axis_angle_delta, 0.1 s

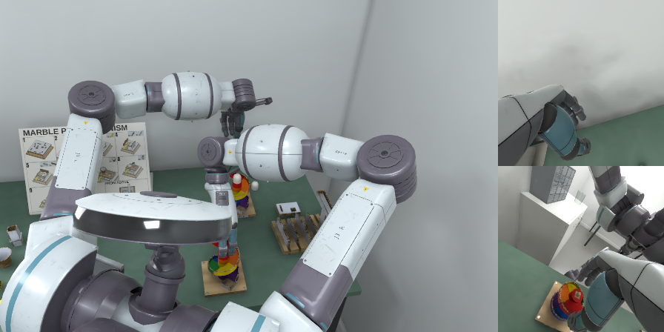R 482 20 162, 3 4 -100, -87 -49 -5, 71, tips 22 12 153, 34 103 155, 9 104 155. L 913 196 211, -1 -1 -100, -67 -74 1, 39, tips 21 -28 153, 33 -88 155, 9 -88 155. Base. Camera -194 -293 979, 75 28 -60, 38 -92 5

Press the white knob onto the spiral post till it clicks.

right position: 1.8 -3.2 2.7; rotation: -0.03 0.09 1.00 3.3; gripper: 7.2; index: 0.0 0.0 0.0; middle: 0.0 0.1 0.0
left position: -0.3 -1.2 -0.5; gripper: 3.4; thumb: 0.0 -0.5 -0.1; index: 0.0 0.1 0.0; middle: 0.1 0.2 -0.1
base: 0.0 0.0 0.0
